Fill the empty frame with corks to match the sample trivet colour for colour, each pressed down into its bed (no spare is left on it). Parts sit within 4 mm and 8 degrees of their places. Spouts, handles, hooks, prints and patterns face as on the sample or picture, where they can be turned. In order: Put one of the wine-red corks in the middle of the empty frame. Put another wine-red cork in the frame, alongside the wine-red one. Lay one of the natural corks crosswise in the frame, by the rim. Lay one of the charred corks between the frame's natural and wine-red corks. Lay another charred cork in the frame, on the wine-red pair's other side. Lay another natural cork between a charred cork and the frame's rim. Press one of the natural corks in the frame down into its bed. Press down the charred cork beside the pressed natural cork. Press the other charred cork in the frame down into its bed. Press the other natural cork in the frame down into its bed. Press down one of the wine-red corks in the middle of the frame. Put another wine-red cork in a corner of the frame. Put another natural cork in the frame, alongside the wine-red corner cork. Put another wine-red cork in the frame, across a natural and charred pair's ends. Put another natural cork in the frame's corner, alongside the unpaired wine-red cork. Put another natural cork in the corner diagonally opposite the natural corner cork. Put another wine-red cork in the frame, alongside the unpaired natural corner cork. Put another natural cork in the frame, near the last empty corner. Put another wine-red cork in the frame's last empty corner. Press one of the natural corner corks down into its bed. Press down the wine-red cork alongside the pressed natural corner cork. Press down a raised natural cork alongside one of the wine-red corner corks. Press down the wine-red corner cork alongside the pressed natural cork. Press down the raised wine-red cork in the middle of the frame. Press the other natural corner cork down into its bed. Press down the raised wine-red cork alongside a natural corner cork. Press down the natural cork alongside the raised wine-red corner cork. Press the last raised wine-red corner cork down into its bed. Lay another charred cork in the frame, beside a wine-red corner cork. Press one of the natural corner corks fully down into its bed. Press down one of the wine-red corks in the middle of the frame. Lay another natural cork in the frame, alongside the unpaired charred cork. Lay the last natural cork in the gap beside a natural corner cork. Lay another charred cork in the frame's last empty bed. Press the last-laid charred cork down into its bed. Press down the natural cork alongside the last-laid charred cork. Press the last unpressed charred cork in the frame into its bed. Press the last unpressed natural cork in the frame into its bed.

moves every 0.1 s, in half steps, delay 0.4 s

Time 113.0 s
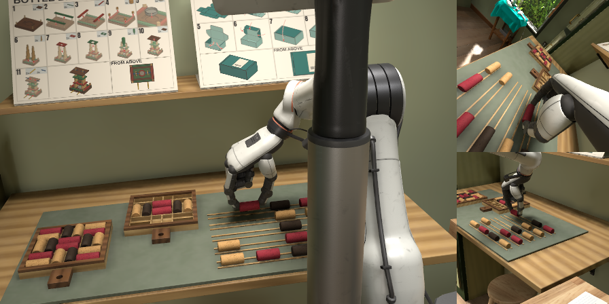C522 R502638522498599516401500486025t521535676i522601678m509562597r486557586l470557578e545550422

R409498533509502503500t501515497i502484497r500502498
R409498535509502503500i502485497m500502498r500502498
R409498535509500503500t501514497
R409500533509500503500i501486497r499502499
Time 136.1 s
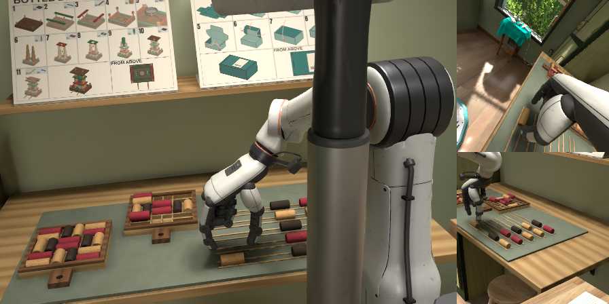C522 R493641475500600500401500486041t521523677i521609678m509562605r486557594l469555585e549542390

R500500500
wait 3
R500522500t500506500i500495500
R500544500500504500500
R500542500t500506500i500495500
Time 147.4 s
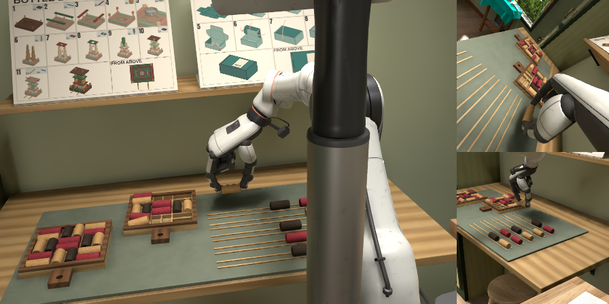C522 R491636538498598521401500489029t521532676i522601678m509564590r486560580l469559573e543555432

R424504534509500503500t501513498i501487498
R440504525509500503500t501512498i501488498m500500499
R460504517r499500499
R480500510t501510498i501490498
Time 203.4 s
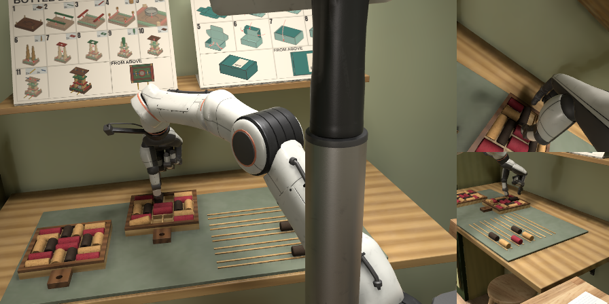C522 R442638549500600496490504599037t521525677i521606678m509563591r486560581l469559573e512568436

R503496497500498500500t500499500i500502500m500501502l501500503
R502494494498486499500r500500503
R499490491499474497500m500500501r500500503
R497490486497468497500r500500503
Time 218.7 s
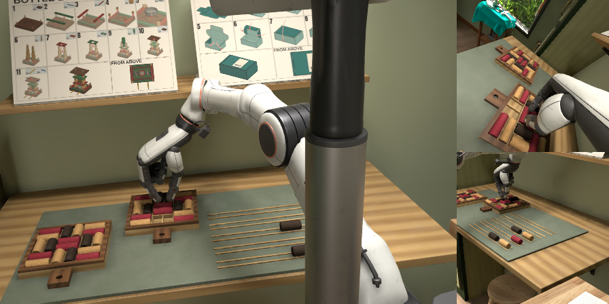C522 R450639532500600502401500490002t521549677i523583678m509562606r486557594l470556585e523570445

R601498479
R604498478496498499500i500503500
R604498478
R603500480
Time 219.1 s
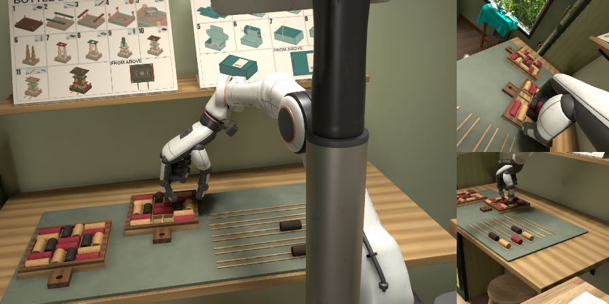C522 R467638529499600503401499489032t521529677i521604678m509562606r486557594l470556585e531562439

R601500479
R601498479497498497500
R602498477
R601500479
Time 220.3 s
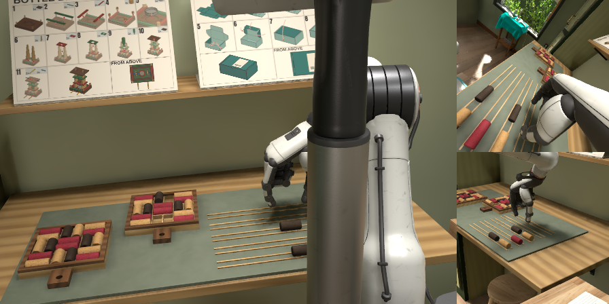C522 R532638515499600502401499487040t521524677i521609678m509562606r486557594l470556585e553550424

R525506494
hold
hold
hold
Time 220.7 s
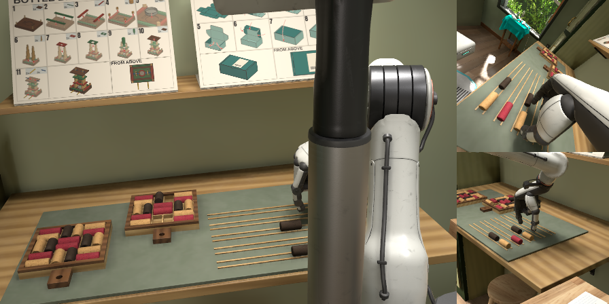C522 R548640512499600501401499486040t521523677i521609678m509562606r486557594l470556585e558551423

hold
hold
R499498497
hold
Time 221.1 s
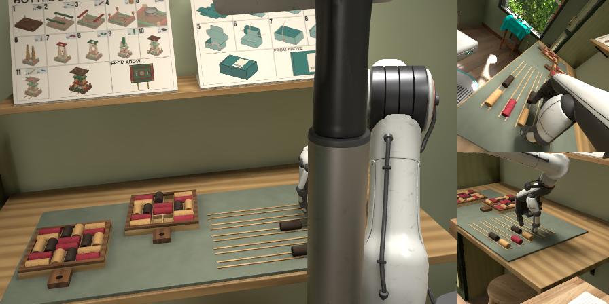C522 R550641511499600500401499486040t521524677i521609678m509562606r486557594l470556585e559551424

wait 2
R498522499500502500500t500507500i500495500
R498542499
R499540497500502500500t500507500i500495500
R501524498t500505500i500495500
R499510497i500495500
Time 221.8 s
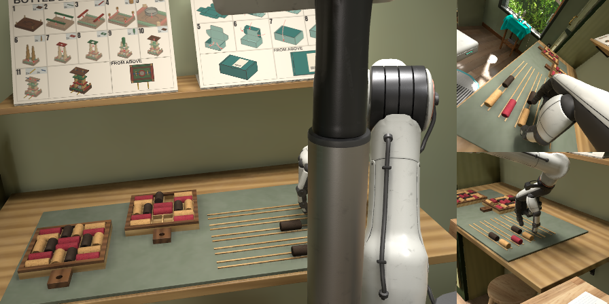C522 R550641511500600500401500486040t521524677i521609678m509562606r486557594l470556585e559551424

Rt500504499m500500499l501500499
Rt501515497i501486497m500500496r500501497l501500497
R501494498t502525494i503476494m500499495r500500496l501500496
R501478498t502523494i503477494m500500495r500500496
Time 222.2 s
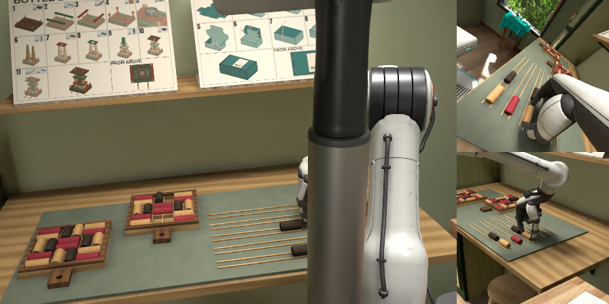C522 R550649511500600499401500487030t521531677i522604678m509561606r486557594l470556585e560552426

R498458499501502498500t502522495i503479495m500500495r500500496l501501496
R486448503501514498500t502520496i502480496m500500495r500500496
R467448509498526499500t502519496i502481496m500500496r500501496l501501497
R444456518498534499500t501518496i501483496m500500496r500501496l500501497
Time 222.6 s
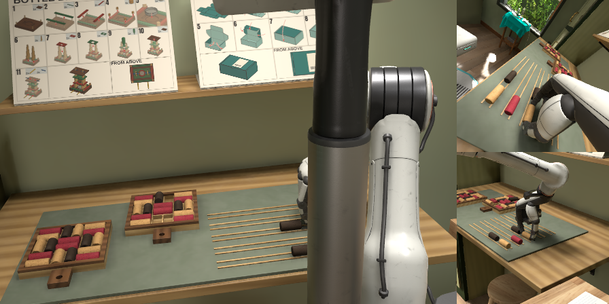C522 R550649511500600500401500487026t521534676i522601678m509561602r486557591l470556582e559552425

R427470527499536497500t501515497i501485497m500500496r500501496l500501497
R414484531501538498500t501513497i501486497m500500496r500501496l500501497
R410494531501538498500t501512498i502488498m500501497r499501496l500501497
R410498531502538501500t501511498i502489498m500502498
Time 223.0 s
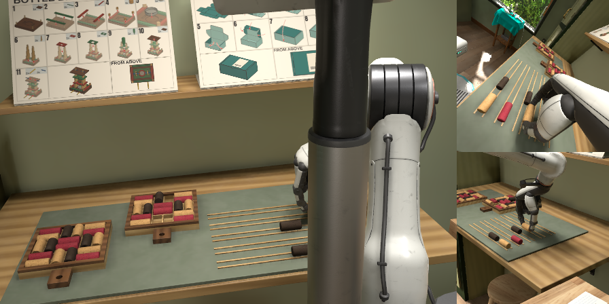C522 R545638513501600499400501501026t521534676i522601678m509561595r486557586l471557578e557549420

R413498530502538501500t501511498m500502498r499502498l500501498
R413498530503538499500t501510498i501490498l500501499
R412498532503536499500t501511498i501489498m500501499r500502499
R412498532503536499500r500502499
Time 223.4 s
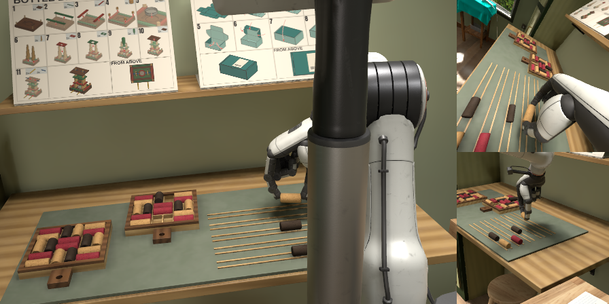C522 R529635519503600496403504526026t521534676i521601678m509562591r486558582l470558574e553548417

R412498532504538499500t501512498i501488498
R412498532504538499500
R412498532503538499500
R412498532503538499500
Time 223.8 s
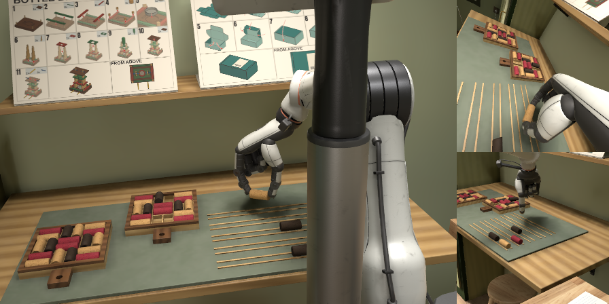C522 R507635527503600494416506554028t521533676i522601678m509564589r486560580l469560572e546548417

R414500531503538499500
R414500531503538499500t500510498i501489498
R412500532501536498500i501490498
R411500534501536498500
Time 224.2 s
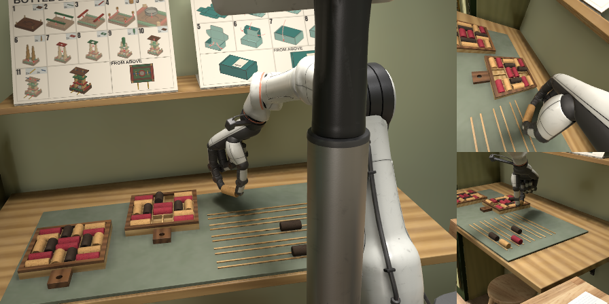C522 R488635535503600492436508576028t521534677i521601678m509564589r486561579l469560572e539550421

R414502533501538498500
R421502529503534499500
R429504525503530499500t501511498i502489498
R446504519501524498500
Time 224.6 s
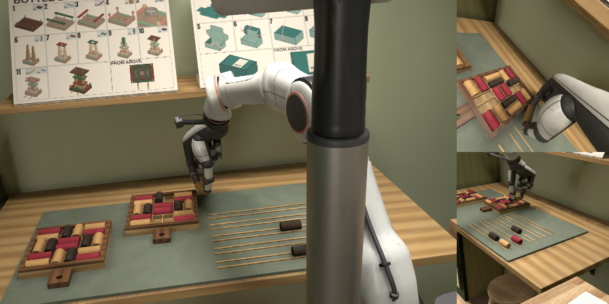C522 R469635542502600490460510591028t521534676i521602678m509564589r486561579l469560572e528556428

R461504514501518498500i502488498
R482500508t501512498
Ri501487498
R504496499502500501500
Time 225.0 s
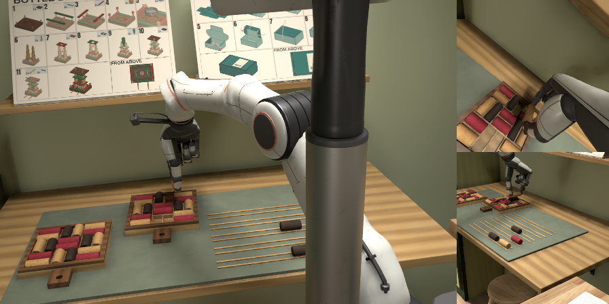C522 R454636548501600490482510598028t521534676i521602678m509564589r486561579l469560572e519563435

hold
Rt501511498i501489498
Rt501510498i501491498
Rt501508498i501492498
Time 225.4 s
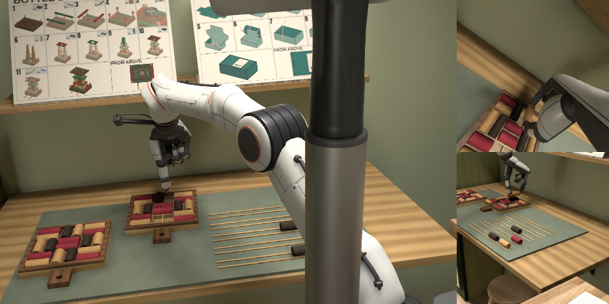C522 R448636550501599490490510599028t521534677i522601678m509564589r486561579l469560572e514568438

Rt501508499
Rt501509498i501491498
R504496499t501515497i501486497m500500501
Rt502520496i502481496
Rt501521496i502480496
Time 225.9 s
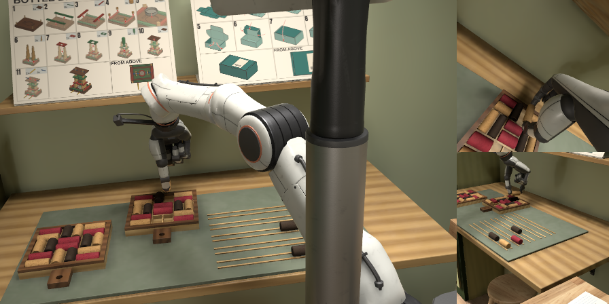C522 R448636550501600491490510599028t521533676i522602678m509564589r486561579l469560572e514568438

Rt501520496m500500499
Rt501518496i502481496
R503512497t501515497i502485497
R501538496t501512498i502487498
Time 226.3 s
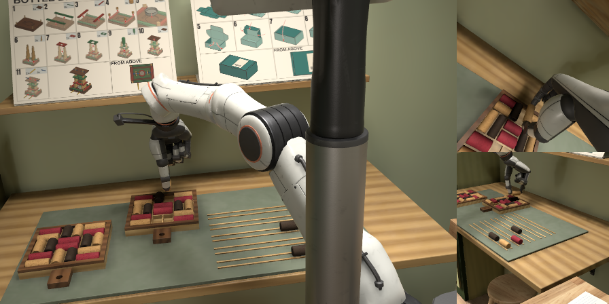C522 R449636550501600491490510599027t521534677i521601678m509564590r486561579l469560572e514568438

R501546496t501510498i502489498
R503532499i501490498
R504510501t501509498
R502500505i501491498
R502500507t501511498i502489498
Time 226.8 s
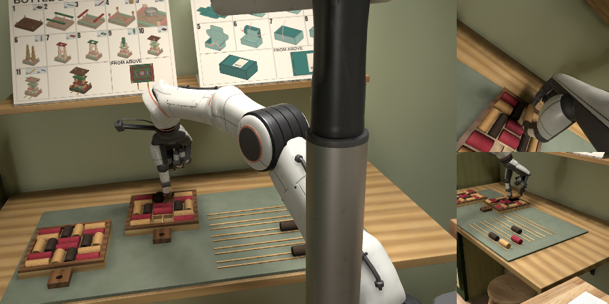C522 R449642550501600490490510599027t521534677i521602678m509564589r486561579l469560572e514568438

Rt501515497i502487498
Rt501518496i502484497
Rt501519496
Rt501518496
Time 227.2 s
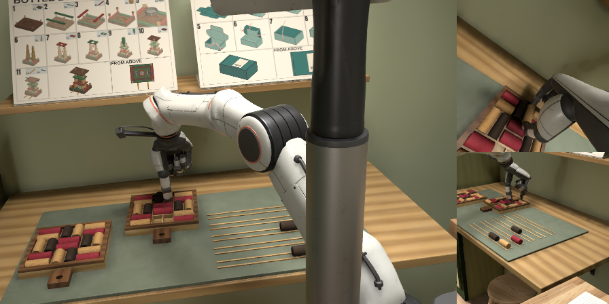C522 R449644551501600491490509599028t521533677i521601677m509564589r486561579l469560572e514569438

Rt501509499i501492499
R503502499t500499500i501500500
Ri500501500
R503502499t500499500i500502500
Rt500499500i499503500
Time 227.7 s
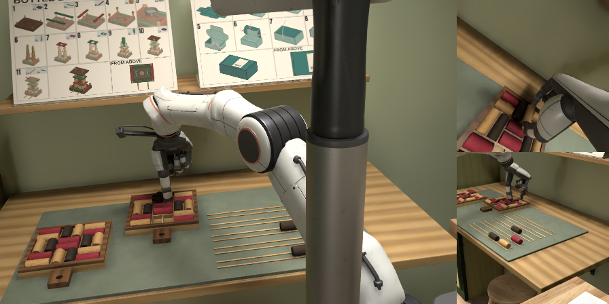C522 R449644551501600491490509599028t521533677i522600678m509564589r486561579l469560572e514569439

R503502499t500498500i500504500
R504490495502500501500t500493499i499509500m500498506r500497504l501497503
R503466491506500500500t500493500i499511501m500497510r500496505l500498504
R518456479508492501500t500496500i499506501m500498512r500497509l501497508
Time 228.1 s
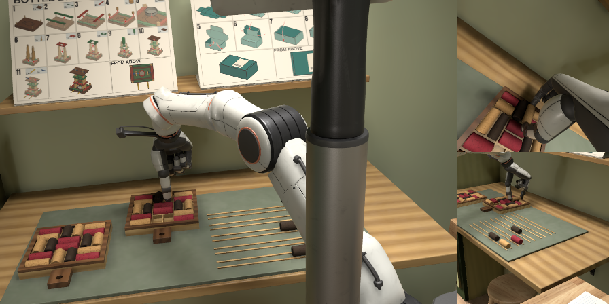C522 R448644551501600491490509599031t521530677i522601678m509564589r486561579l469560572e514569439

R544468467506480502500i500500501m500500509r500499506l500499505
R571486458502470501500i500498500m500501506
R584494450499464502500m500501504r500500503l501500502
R591496443499462502500m500500502r500500503l501500502
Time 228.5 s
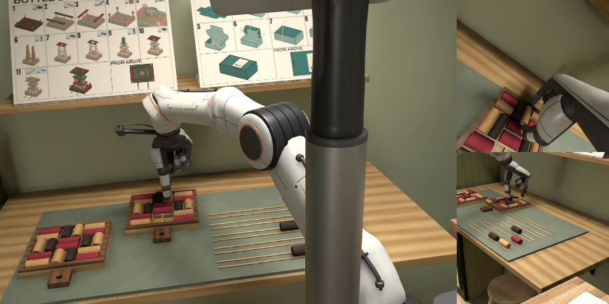C522 R449640550501600494489506599041t521523677i521611678m509561596r486558584l469557576e515567437

R591498443499462502500r500500503l501500502
R591498443499462502500r500500503l500500503
R591498443497462501500
R593498444497462501500
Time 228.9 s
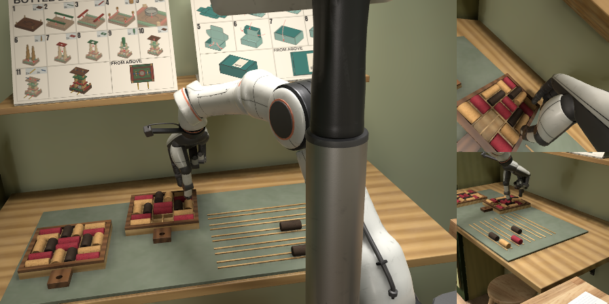C522 R466638539501600497462503593041t521523677i521610678m509562605r486557590l470556581e530552422

R591498443497462501500
R591498443497462501500
R591498443498462499500
R591498443498460499500
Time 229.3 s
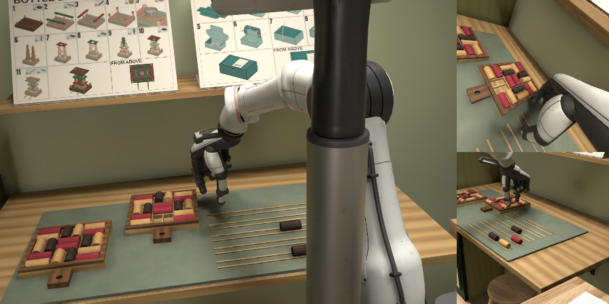C522 R483638528501600498440502580041t521523677i521610678m509562605r486557593l469556584e539547413

R589498443496460501500
R591500443496462501500
R591500443496462501500
R590498445496460499500
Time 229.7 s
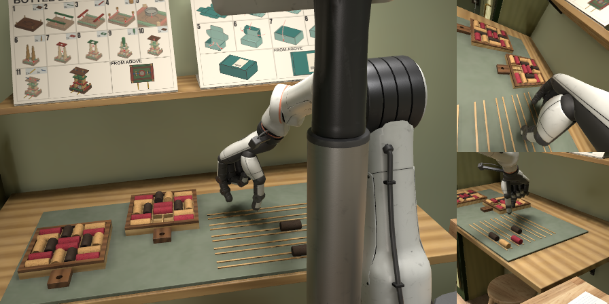C522 R503638516501600500420501560041t521523677i521610678m509562605r486557593l469556584e547544404

R590500445496460499500
R588500445496462499500
R591502443496462499500
R586506446496464499500
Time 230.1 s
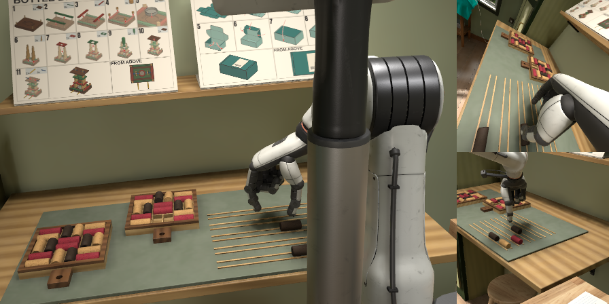C522 R522638504500600501406500534041t521523677i521610678m509562605r486557593l469556584e550543399

R579510452494466498500
R565510462494470498500
R551512472494478498500
R530508481494486498500
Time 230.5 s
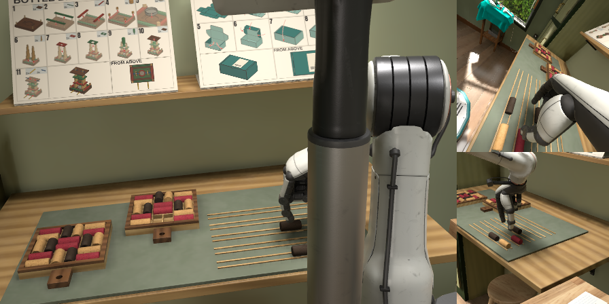C522 R541638492500600502400500506041t521523677i521610678m509562605r486557593l469556584e553542398

R514502490
hold
R500500500
hold
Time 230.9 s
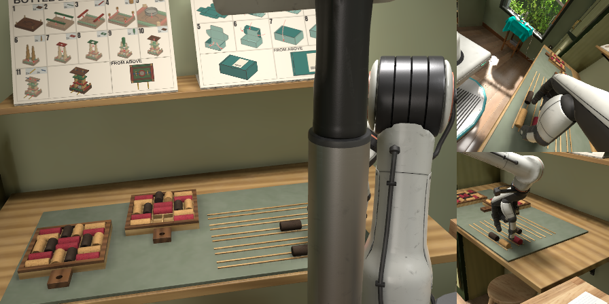C522 R554641484499600501401499486041t521523677i521610678m509562605r486557593l469556584e555543400

R500500500500500500500
hold
R501512498t500506500i500494500
R498534499500502500500
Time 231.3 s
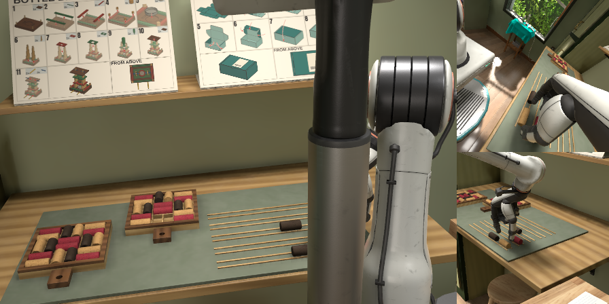C522 R554641484500600500401500486041t521523677i521610678m509562605r486557593l469556584e555543401

R496540499500504500500i500494500
R498530499t500505500i500494500
R501516498t500504500m500500501
Rt501509498i501490498m500500499r500500499l501500499
Rt501518496i502481495m500500496r500500496l501500496
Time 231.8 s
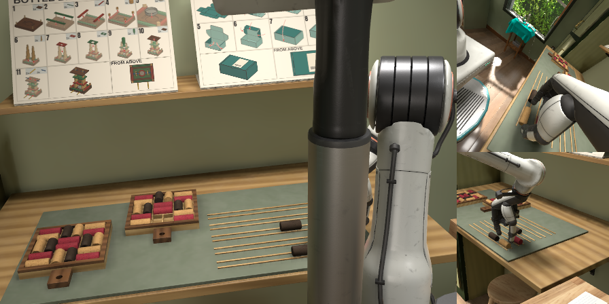C522 R554644484500600500401500486034t521528677i521605678m509562605r486557593l469556584e556543402

Rt502523495i503476494l501501496
R501488498t502521495i503479495m500500495r500500496l501501496
R499470497m500500495r500500496l501501497
R490452503500506500500t501520496i502482496r500500496l501501497
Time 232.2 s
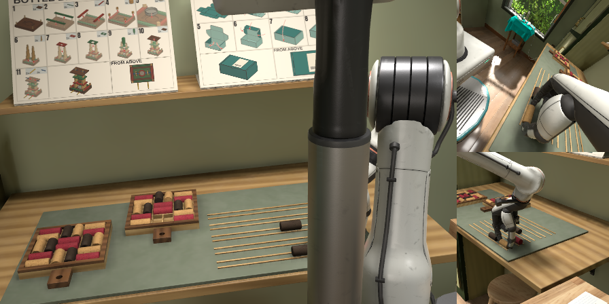C522 R554649484500600500401500487028t521532676i522600678m509561604r486557593l470556584e556544403

R474444508500520500500t501518496m500500496r500501496l500501497
R452450515502530501500i501483496m500500496r500501496l500501497
R428462523503536503500t501516497i501484497m500500496r500501496l500501497
R413478528503538503500i502485497m500500496r499501496l500501497
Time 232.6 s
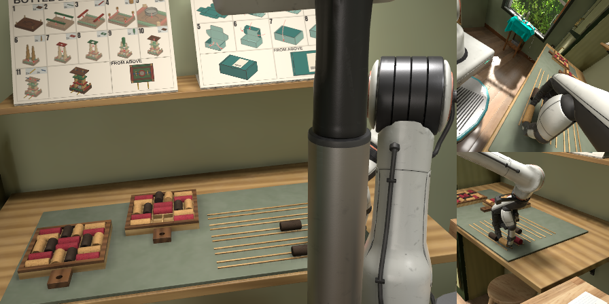C522 R554645484500600500401500488027t521532676i522599678m509562598r486557587l470557579e555543401

R406492530503538503500t501514497i502486497m500501496l500501497
R404498531503538503500t501513498i502487498r499502498
R406500532505538504500t501511498i501488498m500502498l500500499
R406498532507538505500r500502499
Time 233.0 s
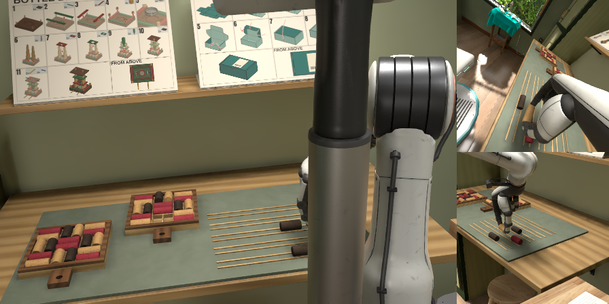C522 R542635488499600501401499511027t521532676i521600678m509562593r486558583l470559575e552542392

R404498529507538505500t501510499i502489498r500502499
R406498530507538505500t501509499i502491498
R406498530507538505500t500508499i501492499
R411498529507536505500t500507499i500493499
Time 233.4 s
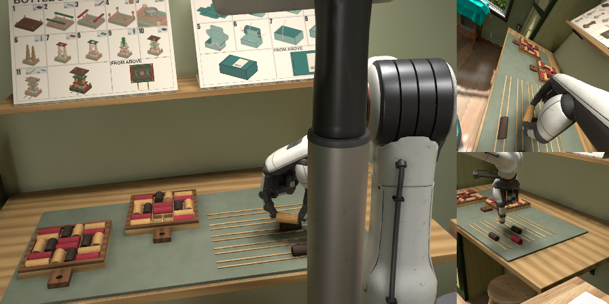C522 R521635495499600501408499539028t521532676i521600678m509563589r486560580l469559572e550542387

R416500527505534504500
R421500525505532504500t501506499i501494499
R428498523505528504500t501505499i501495499m500500502r500499501l501500501
R432498522506526502500t500503499i500496499m500499503r500499503l501499503
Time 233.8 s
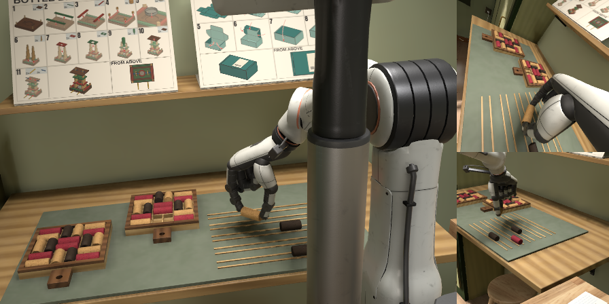C522 R500635502499600503423497563029t521532677i522600678m509564589r486561579l469559572e550542387

R435498521506526502500i500496499m500499505r500498504l501499504
R433500520505526504500t500507499i501494499r500499503
R433500520503526503500t501512498i502490498m500500501r499500500l501500500
R432500522504526501500t501517497i502485497m500500498r500501498
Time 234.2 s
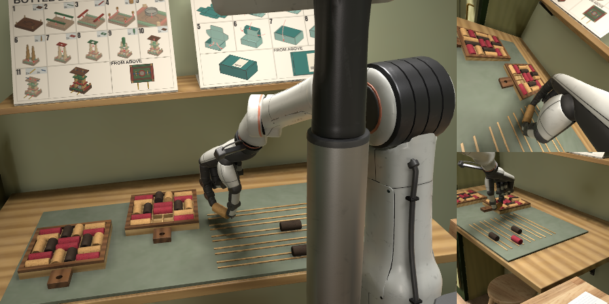C522 R486635508498600504437495578029t521531677i522600678m509564589r486561580l469559572e548542390

R429500525504528501500m500501497r500501497l500501497
R427500525504528501500i502484497m500501497r500501497
R425502524504528501500t501514497i502485497
R427504525503530503500i502486497m500500498
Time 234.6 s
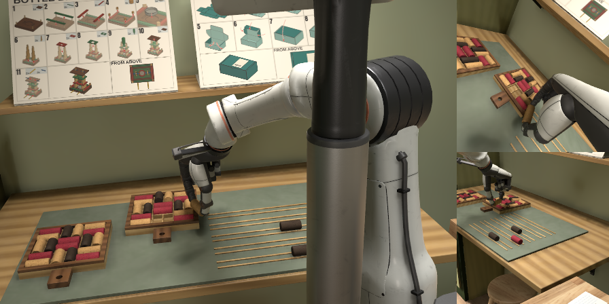C522 R471635513498600506454493589028t521532676i522600678m509563594r486559584l469558576e543542396

R439504522503526503500t501512498i501488498r500501499
R454502515504518501500
R476500506502510501500t501511498i501489498l500500499
R493500502t501510499i501489498
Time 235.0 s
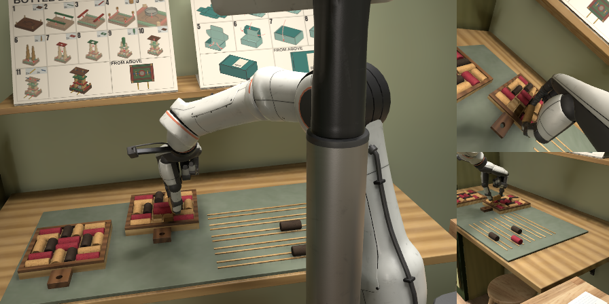C522 R453635519499600508477492597028t521532676i522600678m509564590r486560580l469559573e530547408

R503498499502500501500t501509499i501491498
Rt501508499l501500500
Rt501507499i501493499
Rt500506499i501494499
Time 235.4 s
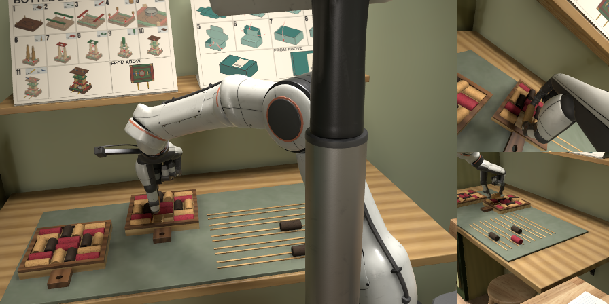C522 R444636522499600509489491599028t521532676i522600678m509564589r486561580l468559572e524550412

Rm500500501r499500501l501500501
R502518501
R502540501
R503542499t500507499i500493499m500500501
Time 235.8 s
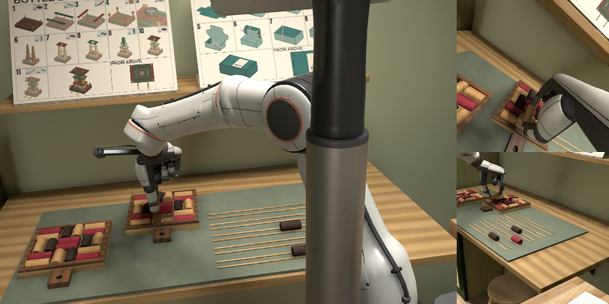C522 R444636522499600510489490599029t521532677i522600678m509564589r486561579l469559572e524550412

R503524497
R504506495
R503502491t500506499
R503500492i501494499r500499500l501499501
Rt500505499m500499501r500499501
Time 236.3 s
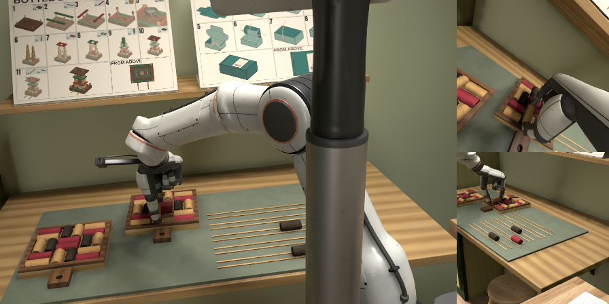C522 R444644522499600510489490599029t521532677i521600678m509564590r485561581l469559573e522551413

R503496497t500504499i501494499m500499502r500499502l501499502
Rm500499503r500499502
Rm500500502
R503500497t500502500i500497500m500500499r500500499
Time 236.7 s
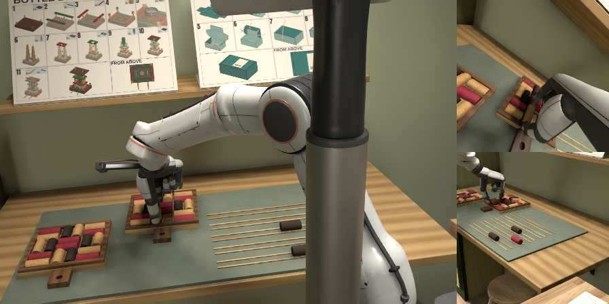C522 R444645521499600510489490599029t521532677i521601678m509563591r485560581l469558574e523550413

Rt500499500i500501500l500500499
hold
Rt500497500i500501500
Rt500497500i500502500
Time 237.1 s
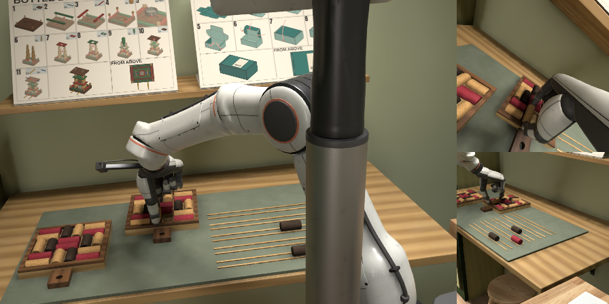C522 R444644521499599510489490599028t521532676i521602678m509563593r485559583l469558575e523550413

Rt500495500i500505500
R503480503496500501500t500494500i500507499m500499506r500499505l501499505
R503458510492500499500i500507499m500500509r500498506
R519458505492490499500i500503499m500500509r500499504
